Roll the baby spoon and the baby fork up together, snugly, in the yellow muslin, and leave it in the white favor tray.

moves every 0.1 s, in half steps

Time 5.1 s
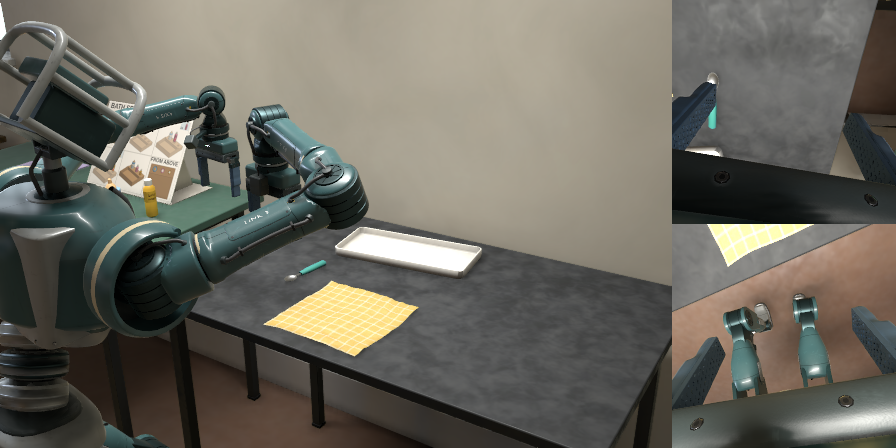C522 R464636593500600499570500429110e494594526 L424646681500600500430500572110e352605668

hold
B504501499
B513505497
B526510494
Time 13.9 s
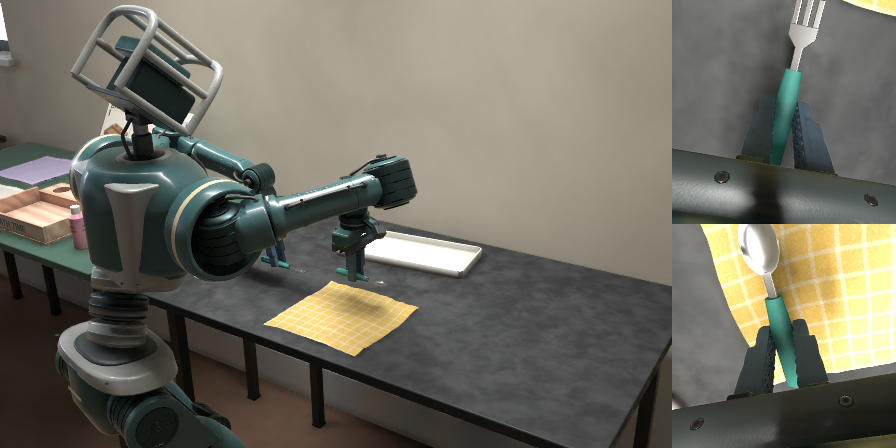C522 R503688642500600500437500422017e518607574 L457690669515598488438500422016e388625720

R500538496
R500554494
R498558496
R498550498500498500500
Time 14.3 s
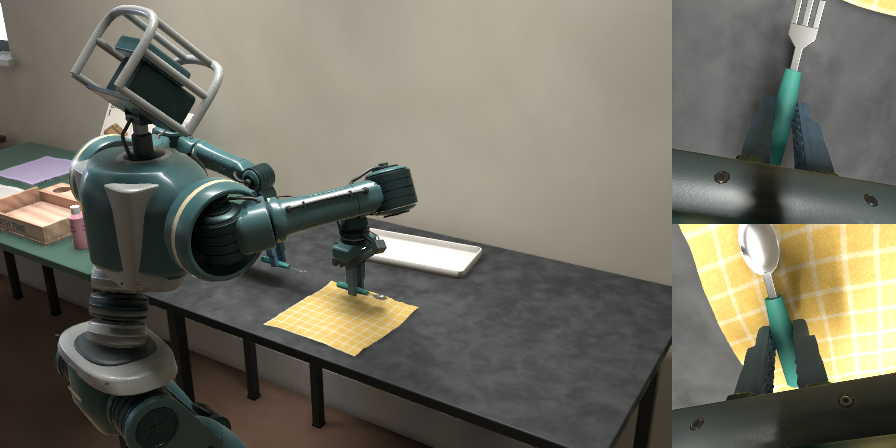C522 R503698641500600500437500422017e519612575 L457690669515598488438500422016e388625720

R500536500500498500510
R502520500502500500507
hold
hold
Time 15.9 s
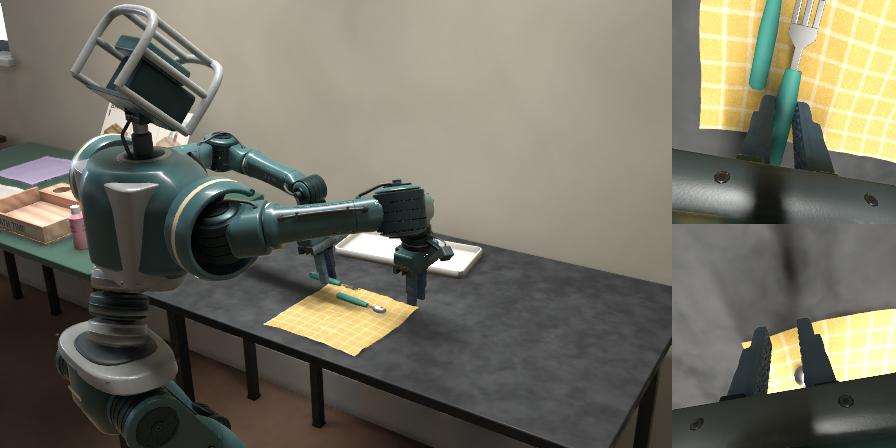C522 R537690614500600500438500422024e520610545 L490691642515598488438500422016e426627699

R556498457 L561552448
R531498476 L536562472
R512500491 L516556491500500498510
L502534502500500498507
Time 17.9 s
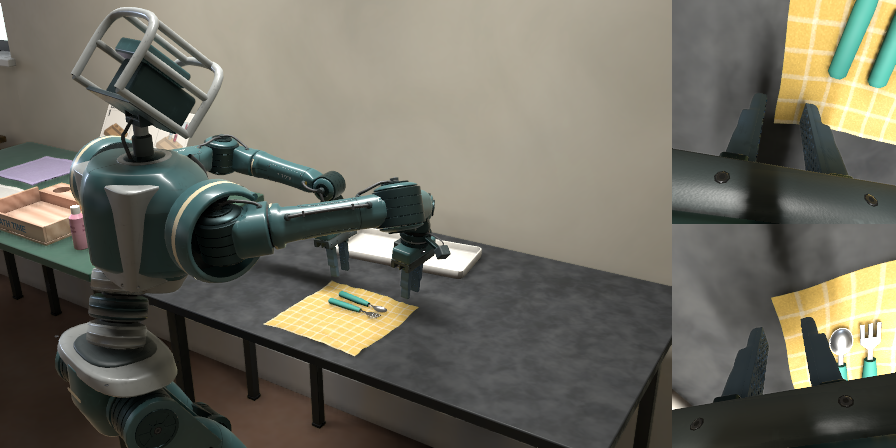C522 R533694634492600506438500422030e521614562 L494695664508599494438500422030e424628701

hold
hold
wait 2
L500502498
hold
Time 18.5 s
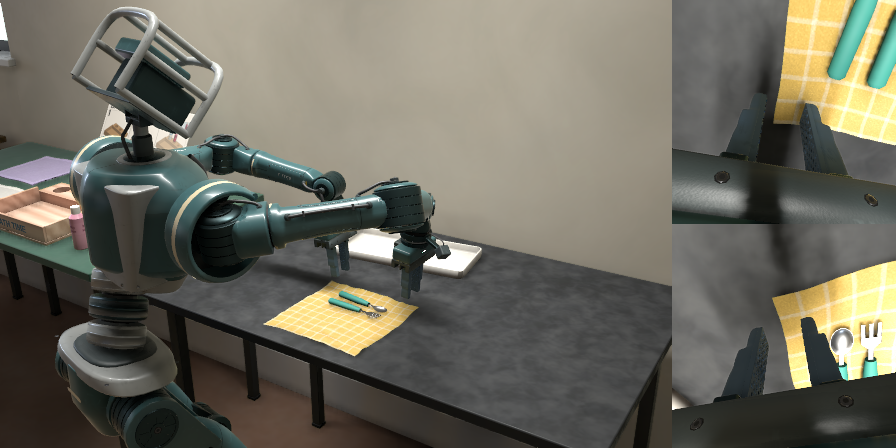C522 R534694634492600506438500422030e521614562 L494695664508599494438500422030e424629701

hold
hold
R498522500 L500522502
R494544500498500502500 L500542504498500502500
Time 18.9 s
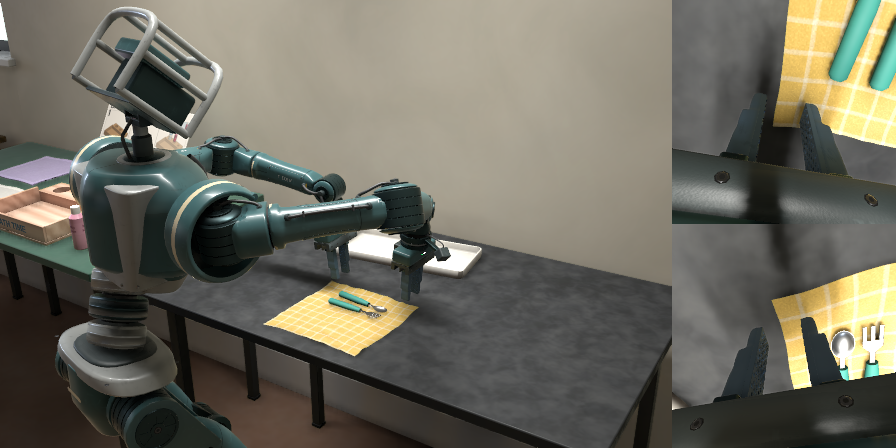C522 R533697634492600506438500422030e521615562 L494698664508600494438500422030e424629700

R494552500 L500550502
R496540498498502502470 L500540500498500502470
R496522492 L496522494
R491510488 L491508490
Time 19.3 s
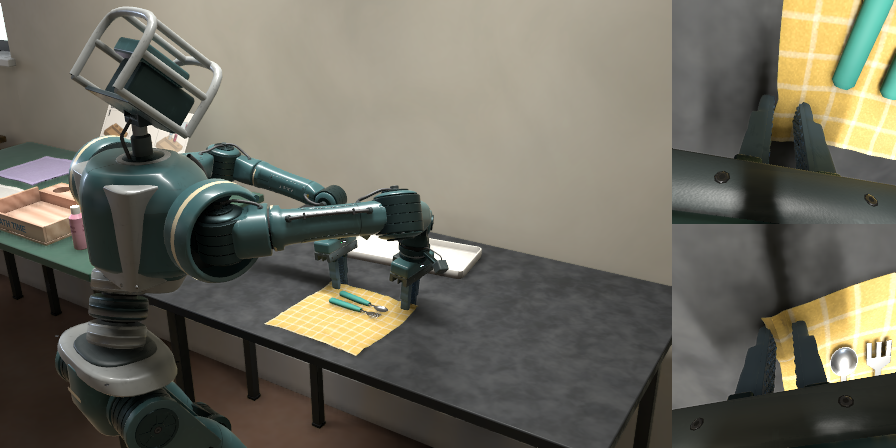C522 R532703633491599505437498422011e521619564 L494704663506600492437498422014e425633699

R489510487 L489508489
R491510486 L489508491500500500500
R493510490 L494508494
hold
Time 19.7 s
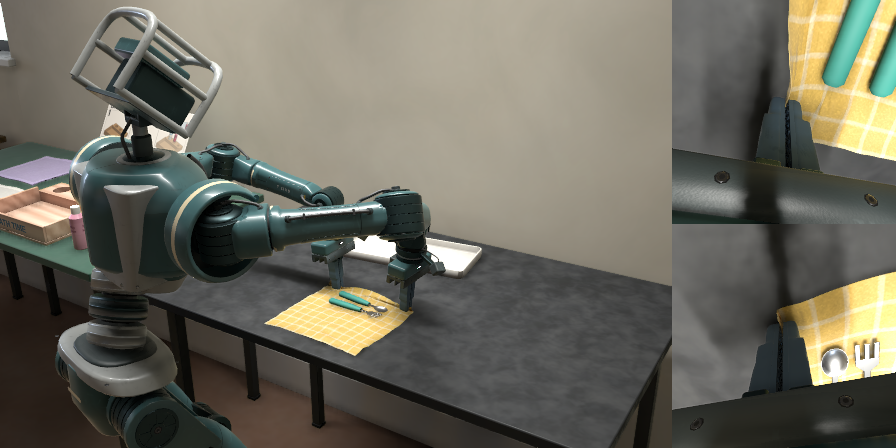C522 R530703632492599506437499422002e521618562 L493704661507599492438498422001e424633700

hold
hold
R499492490506500496500 L494492496508500494500
R495476484513500489500 L490476493515500487500
R489462479523500481500 L485462485523500483500
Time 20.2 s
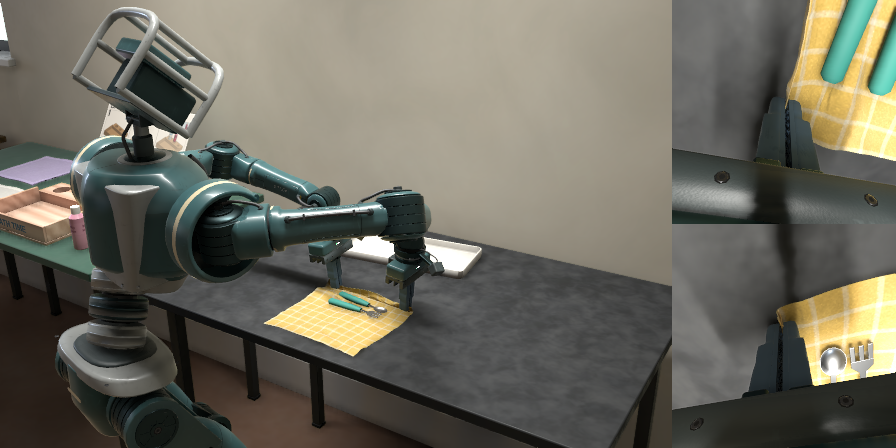C522 R530701630495599510437505422002e521616557 L492702660511599497438505422001e423631701

R480460473527500478500 L479460475527500480500
R474468467529500476500 L474470469531500476500
R472480464531500476500 L472482464533500476500
R468494462533498476500 L470496462533500476500
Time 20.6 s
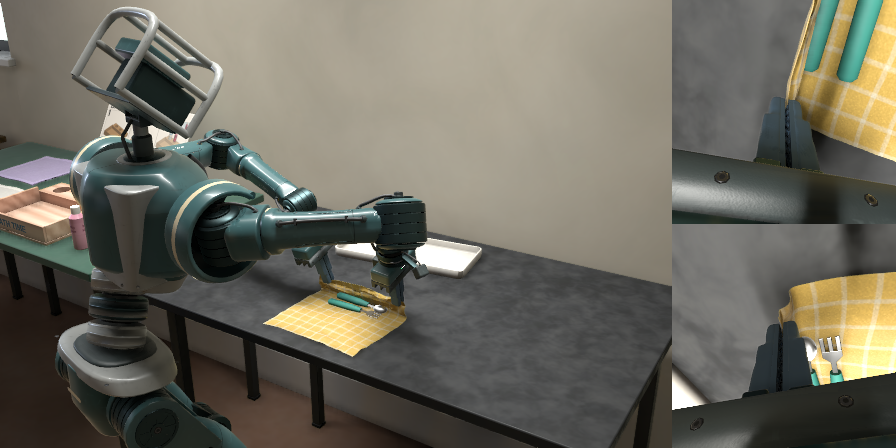C522 R525695624512595530440531426002e519613538 L486696654527594518440531426001e425625700

R468508460531498476500 L470506462531500476500
R472518466527500478500 L474518467527500480500e534504462
R478524471521500483500e479540445 L478526473521500485500e532510462
R485526479513500489500 L485528479513500489500
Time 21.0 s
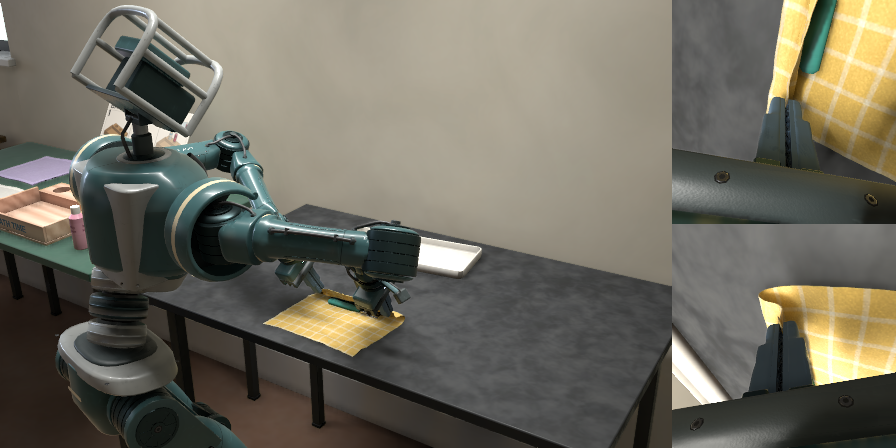C522 R519697616525584547447553434002e514620523 L481698648541584535447553434001e431625693

R489524487510500491512 L489524485510500491512
R496514494 L494514494
R498506498 L498506498
hold
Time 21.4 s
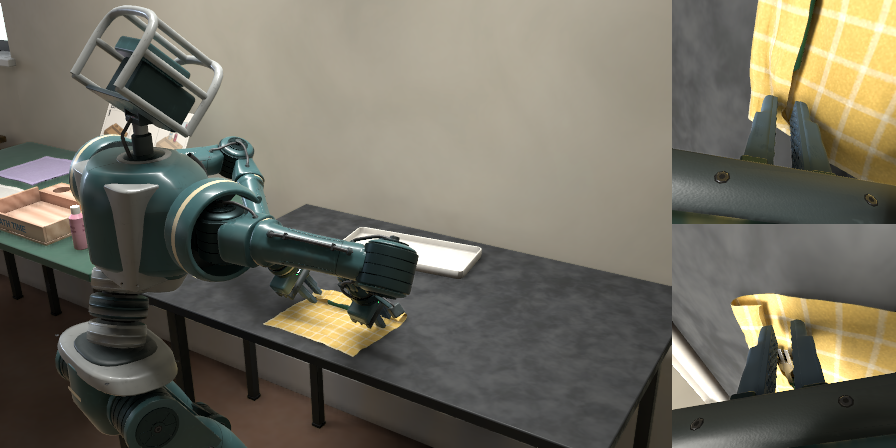C522 R517701614529581551449558437014e513623520 L479701646545581539449559437013e433628690

R500498498 L498500496
R491480483496500504500 L485482485494500504500
R478464463488500509517 L468464468487500511517
R456464436473500520500 L448464441473500522500
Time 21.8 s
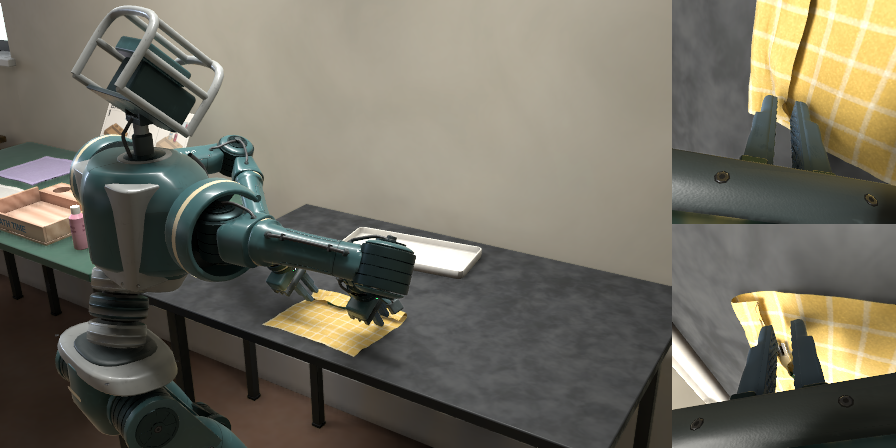C522 R515697611526584548447554435017e511622516 L476698643542584535447554434014e433626691

R439476417458502533500 L433476418458500533500
R427490410450500541500 L428492404450500539500
R423500410450500541500 L430500404450500541500
R435504424460500532500 L441504419462500532500
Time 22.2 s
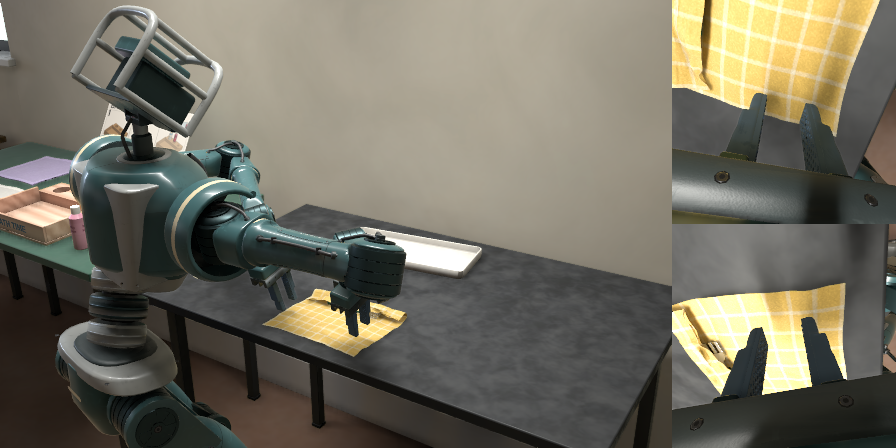C522 R501694593503598519438517423031e507619511 L462695624518598506438516423030e431631692

R451504443471500522500 L456504440473500522500
R472502470485500511500 L476502465487500511500
R491502488494500504500
hold
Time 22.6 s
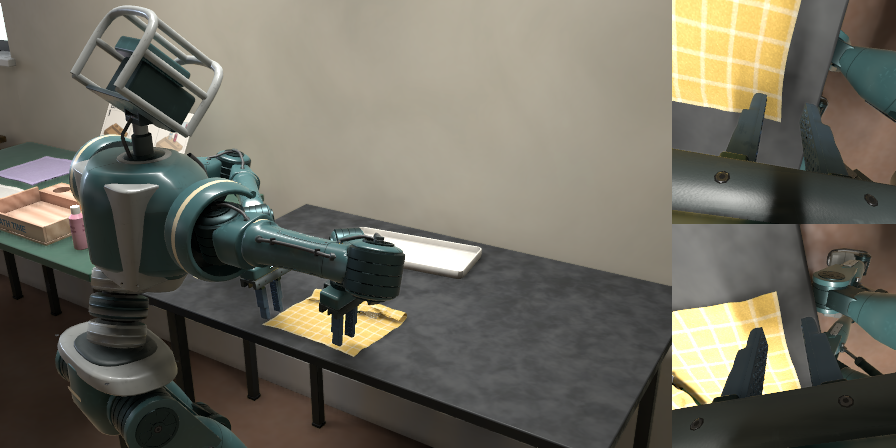C522 R494694585493600506437500422031e507619510 L456695616508600494437500422030e431635691

hold
hold
hold
R500522504502500500500 L502522504
R500542508502500498500 L504544506502500498500
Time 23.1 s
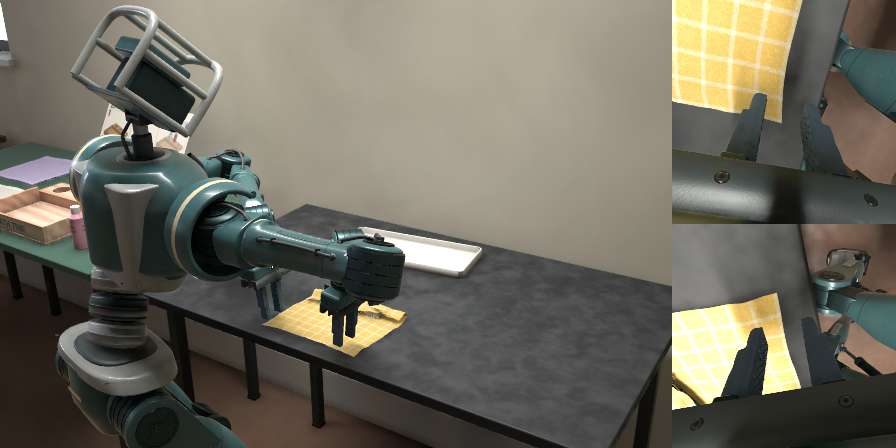C522 R494696586492599507437501422031e507620511 L456696616508600494437500422030e431636691

R500548506502500498500 L502550506
R502538504502500498469 L502538502502500498470
R506522506 L504522506
R509508512 L509508512
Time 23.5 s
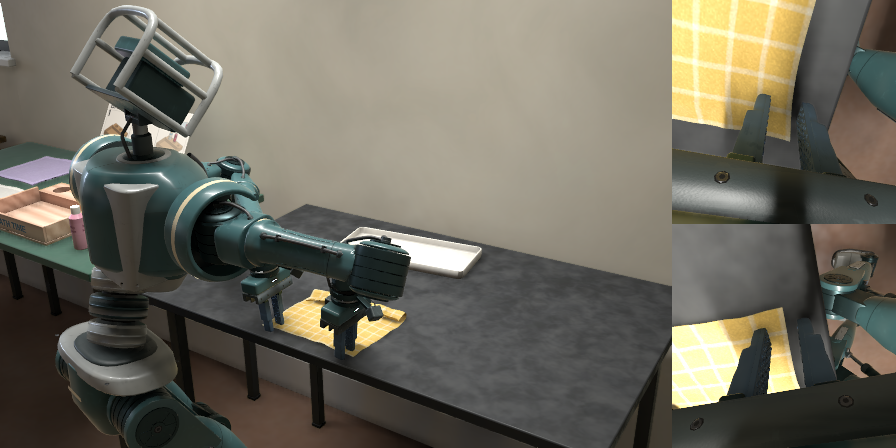C522 R495703587494600508437502422019e509621514 L457704617509599495437502422020e430639691

R511506515 L513508517
R511506513 L511508515
R506506508 L507508510
hold
